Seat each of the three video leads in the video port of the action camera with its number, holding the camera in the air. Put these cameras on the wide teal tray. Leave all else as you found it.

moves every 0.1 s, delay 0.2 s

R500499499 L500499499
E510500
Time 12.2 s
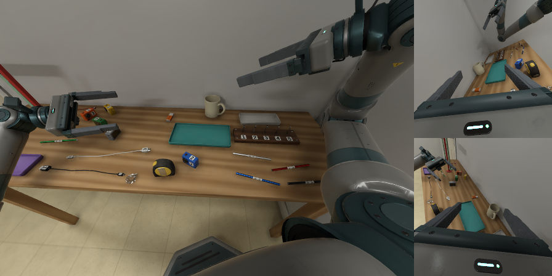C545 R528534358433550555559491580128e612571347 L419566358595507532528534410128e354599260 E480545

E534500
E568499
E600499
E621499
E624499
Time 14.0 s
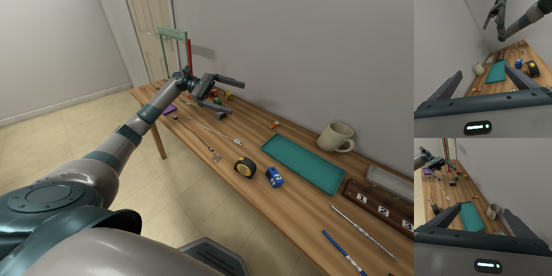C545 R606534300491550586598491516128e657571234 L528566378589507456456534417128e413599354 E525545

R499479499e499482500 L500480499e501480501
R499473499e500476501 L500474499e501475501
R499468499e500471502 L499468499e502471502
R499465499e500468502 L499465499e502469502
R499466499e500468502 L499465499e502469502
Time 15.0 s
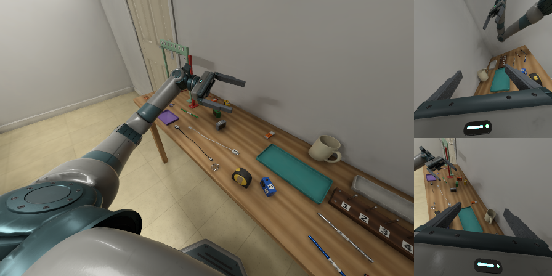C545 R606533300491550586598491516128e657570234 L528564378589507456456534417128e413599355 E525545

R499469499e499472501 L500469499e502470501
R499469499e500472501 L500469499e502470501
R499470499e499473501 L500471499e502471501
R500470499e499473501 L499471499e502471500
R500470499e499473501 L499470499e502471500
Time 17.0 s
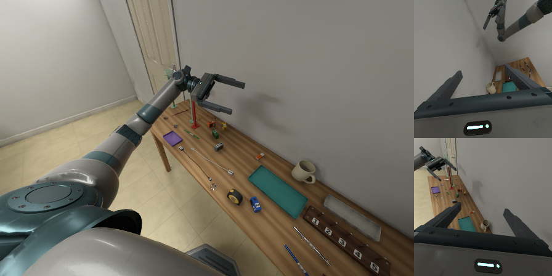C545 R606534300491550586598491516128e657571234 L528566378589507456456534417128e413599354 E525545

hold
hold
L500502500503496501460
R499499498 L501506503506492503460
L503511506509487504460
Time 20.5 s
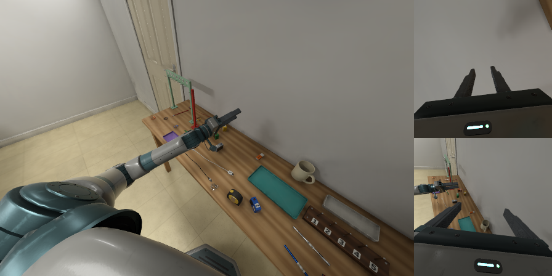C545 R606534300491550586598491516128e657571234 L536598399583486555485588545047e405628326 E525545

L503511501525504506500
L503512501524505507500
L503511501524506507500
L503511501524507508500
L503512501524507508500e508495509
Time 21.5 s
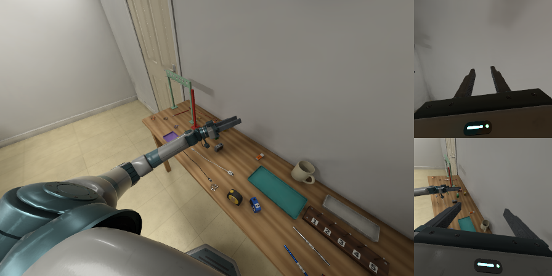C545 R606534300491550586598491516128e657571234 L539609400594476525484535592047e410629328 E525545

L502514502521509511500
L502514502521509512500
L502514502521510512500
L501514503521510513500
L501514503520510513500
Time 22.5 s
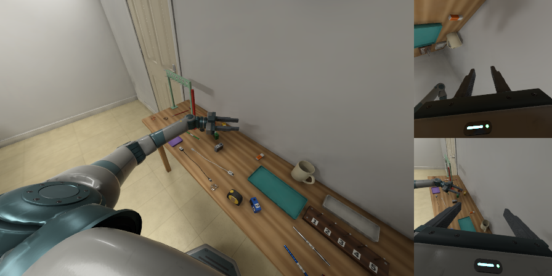C545 R606534300491550586598491516128e657571234 L541621403600504492509476597047e415613345 E525545

L499514506518509516500
L498514507518509516500
L498514508518509517500
L497514508518509517500
L497513509518508518500
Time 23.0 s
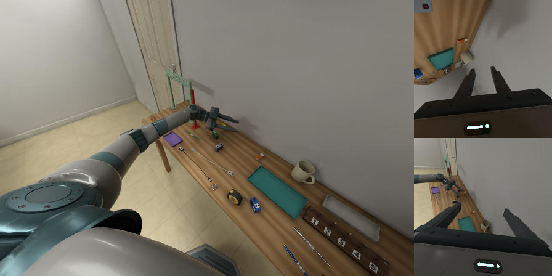C545 R606534300491550586598491516128e657571234 L541627406594528483529456585047e419603353 E525545

L496513510518508518500
L496512510517508518500
L495512511517508518500
L494511512517507519500
L494511512517507519500
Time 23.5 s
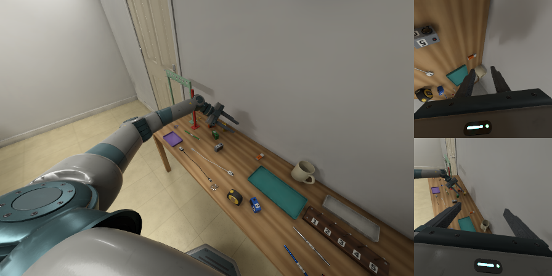C545 R606534300491550586598491516128e657571233 L540633410582554482550446568047e424592360 E525545

L494510513517506520500
L493510513517506520500
L493508514517505520500
L492508514517505520500
L492507515516504520500
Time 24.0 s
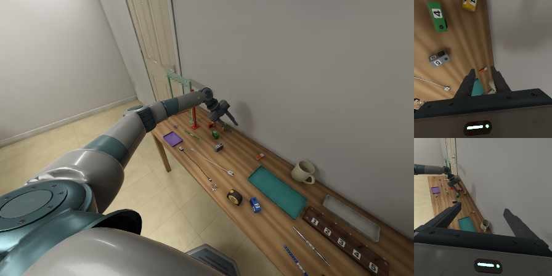C545 R606534300491550586598491516128e657571233 L538638415563577491570449550047e430582365 E525545

L492507515516504520500
L493506515516503520500
L492506515517503520500
L493505514516503519500
L494502511512502514500
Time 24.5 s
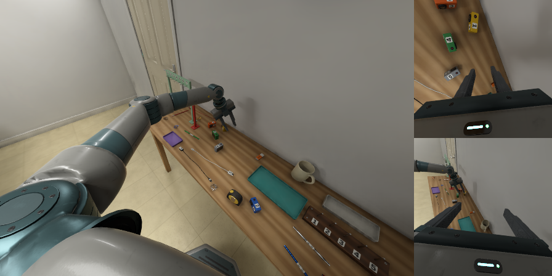C545 R606534300491550586598491516128e657571233 L535641421539592507585461535047e437574368 E525545

hold
hold
hold
hold
hold
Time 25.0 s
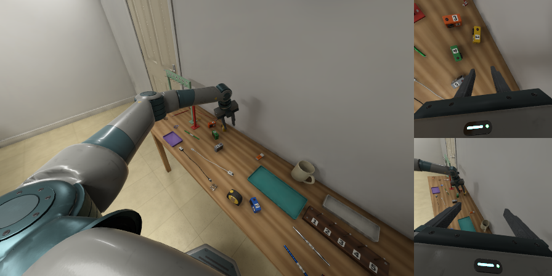C545 R606534300491550586598491516128e657571233 L533642425525595518591471528047e443570369 E525545

hold
hold
L498499498
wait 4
L497501504505500506500
L494502510510500513500
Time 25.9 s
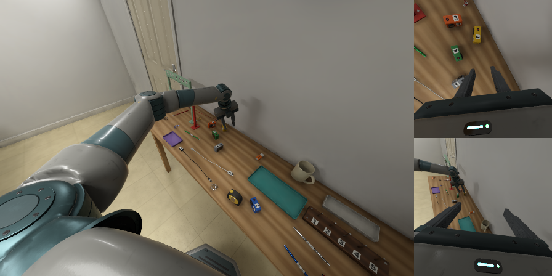C545 R606534300491550586598491516128e657571233 L533642425525595518591471528047e443570369 E525545

L493503514515501518500
L493502515516500519500
L492502516517500520500
L492502516517499519500
L493501514515499517500
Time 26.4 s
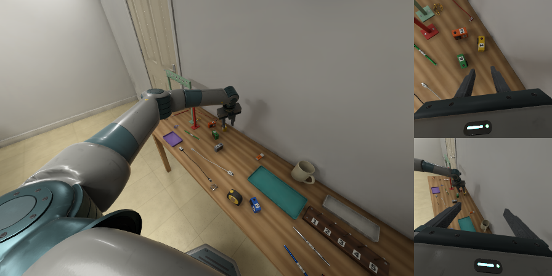C545 R606534300491550586598491516128e657571233 L531644429507594532596484524047e449567369 E525545

L494500510512499513500
L496499506508499508500
hold
hold
hold
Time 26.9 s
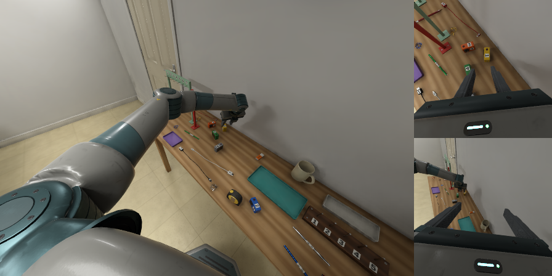C545 R606534300491550586598491516128e656571233 L529645434489587548597499524047e459566369 E525545

hold
B500501500
B502507497
B505519492
B508533486
B510545481
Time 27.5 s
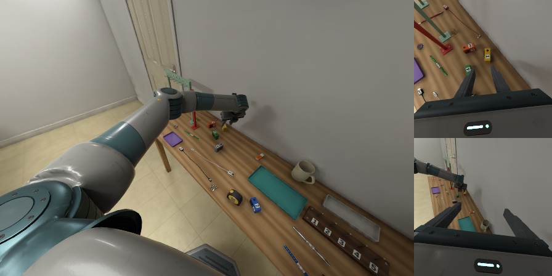C545 R606534300491550586598491516128e656571234 L529644434488586549597500524047e460566369 E525545

B513554478
B515559476
B515560475
B514557476
B512551479
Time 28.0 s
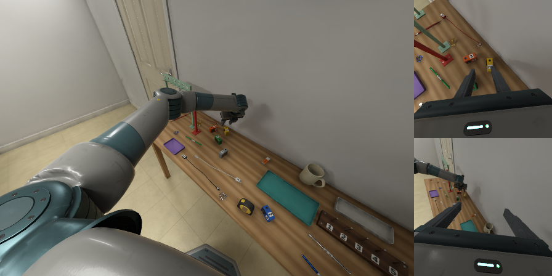C545 R605534300491550586598491516128e657570234 L529645435488586549597499524047e460566369 E525545

B510541483
B507530487
B504516493
hold
hold
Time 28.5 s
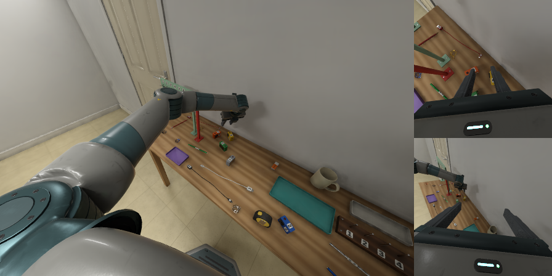C545 R606534300491550586598491516128e658571232 L529645434488587549597499524047e462566368 E525545

hold
hold
hold
hold
hold
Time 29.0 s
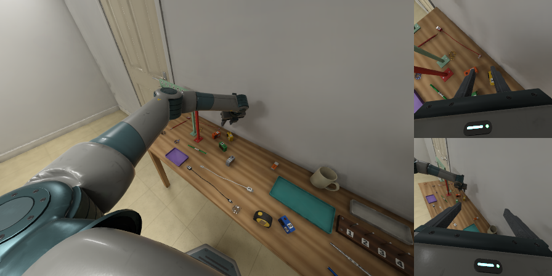C545 R606534300491550586598491516128e656571234 L529644434488586549597500524047e460566369 E525545

hold
hold
L499499499
hold
hold
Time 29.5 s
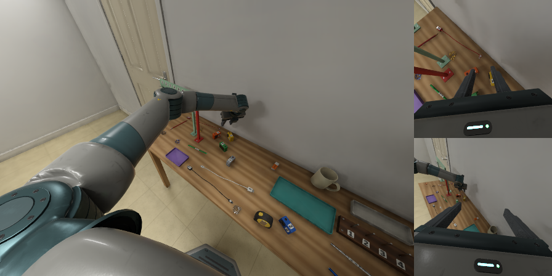C545 R606534300491550586598491516128e657571233 L529645434488586549597500524047e460566368 E525545

L500512502
L504524502
L513534490
L522535477
L524528469
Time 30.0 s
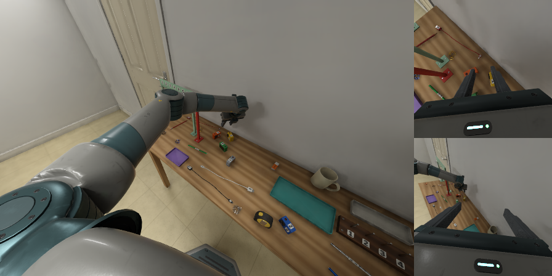C545 R606534300491550586598491516128e657571234 L529648435488587549597500524047e462568368 E525545

L522519469
L513509479500500500500
hold
L501501496
hold
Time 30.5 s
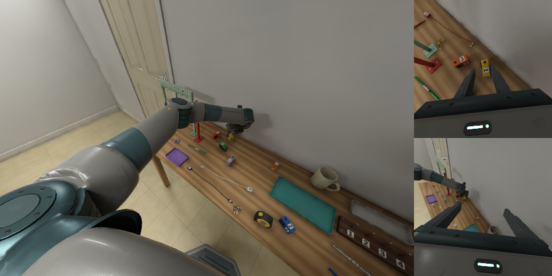C545 R606534300491550586598491516128e656571233 L538658425488586549597500524047e468575365 E525545

hold
hold
L501506505
L502513510
L502518510
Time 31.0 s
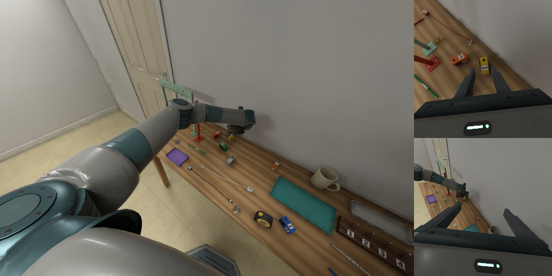C545 R606534300491550586598491516128e657571234 L538659424488587549597500524047e469575365 E525545

L501518507500499500500
L499516503
L499512500
L499509499
L499507499
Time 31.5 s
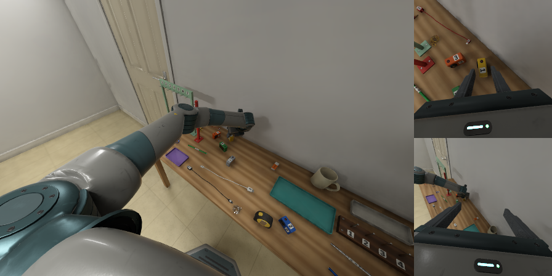C545 R606534300491550586598491516128e656571233 L539666428487587548597500525047e473579363 E525545

L498505500
L498503500
hold
L499500499
L499499499500500500460
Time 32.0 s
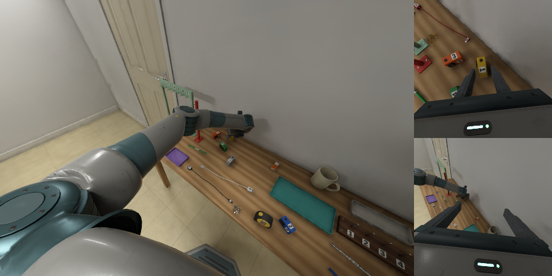C545 R606534300491550586598491516128e657571234 L539669428487587548597500525047e474581362 E525545

L499499499500500500460
L499499499500500500460
L499499499500500500490
L499499499500500500490
L498499499500500500490
hold
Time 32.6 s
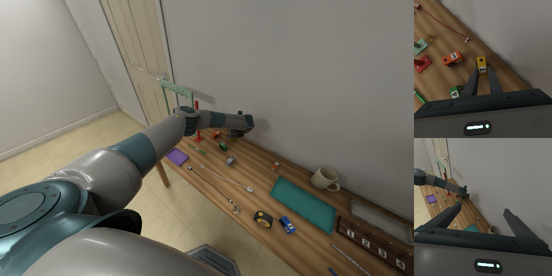C545 R606534300491550586598491516128e657571234 L540669428487587548597500525026e475581362 E525545

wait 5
L498499500
hold
hold
hold
L498485500
L497470502
L490457512
L483454520500501500500
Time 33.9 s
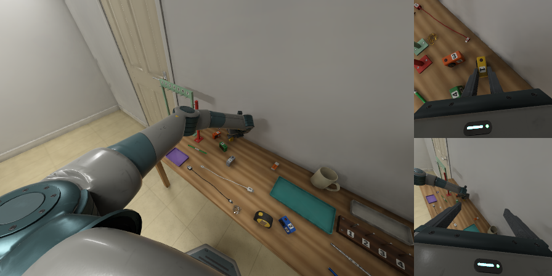C545 R606534300491550586598491516128e656571234 L539669428487587548597500525026e474581362 E525545

L485461515500504500500
L493471503500508499500
L503483490500514500500
L508490485500519500500
L511495483500523500500e482492505
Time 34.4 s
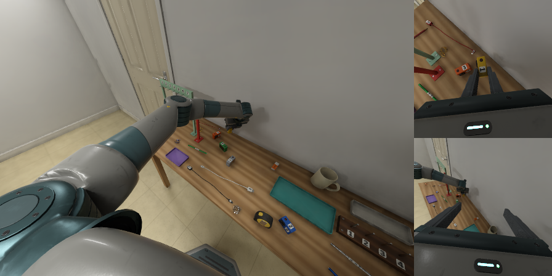C545 R606534300491550586598491516128e657571233 L535653432489587549598500522026e467572366 E525545

L512497482500525500500e480494504
L512497481500526500500
L512498481499526500500
L512497481499525499500
L512497481499525499500
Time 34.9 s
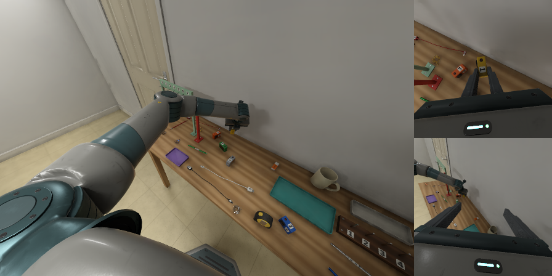C545 R606534300491550586598491516128e657571233 L540651426504586550600501491026e458569368 E525545

L512497481500525499500
L512498480500526500500
L511498480500526500500
L511498479500526500500e488497501
L511498480500526499500e492495502
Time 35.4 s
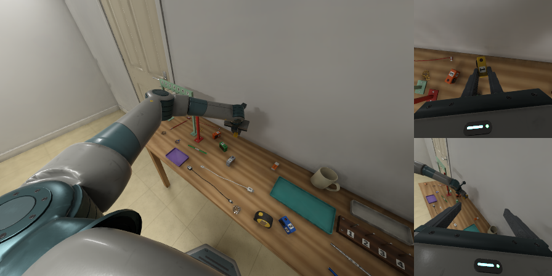C545 R606534300491550586598491516128e657571233 L545650419521587545590500457026e451568369 E525545

L511498479500525499500
L511498479500525499500
L511497478500525500500
L511497479500526500500
L511497479500526500500
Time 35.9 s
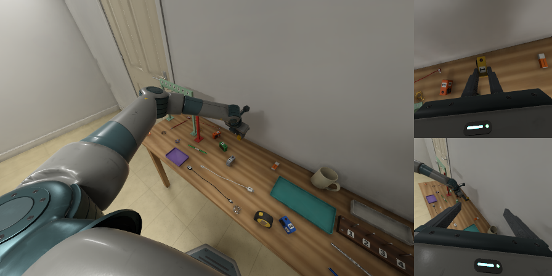C545 R606534300491550586598491516128e657570234 L551650411536587535569500428026e446565370 E525545

L510498479500526500500
L510498478500525499500
L510498478500525499500
L510498478500526500500
L510498478500526500500
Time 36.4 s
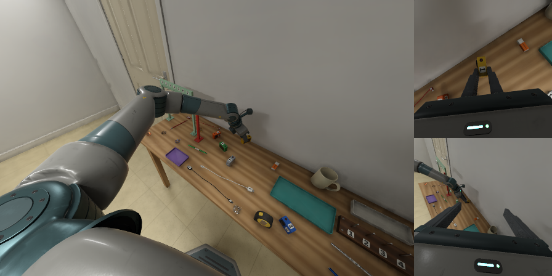C545 R606534300491550586598491516128e657570234 L555649402546587520539500408026e445565370 E525545

L510498478500526500500
L509498478500526499500
L508499478500526499500
L508500477500526499500
L508500478500525500500
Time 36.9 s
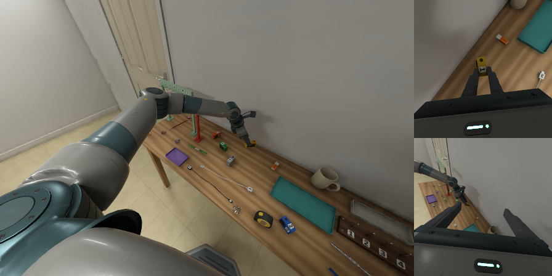C545 R606534300491550586598491516128e657570234 L560649394550587502504500400026e447567369 E525545

L508501478500525500500
L507502478500525500500
L507503478500526500500
L506504479500526500500
L506506480500526500500
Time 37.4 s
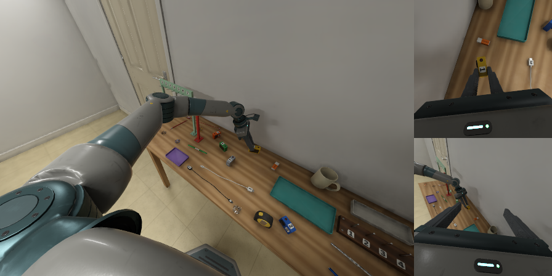C545 R606534300491550586598491516128e657570234 L563650385547587484468500405026e453571368 E525545

L505509481500525500500
L505511482500525500500
L503513484500525500500
L501516487500524500500
L500519490500521499500
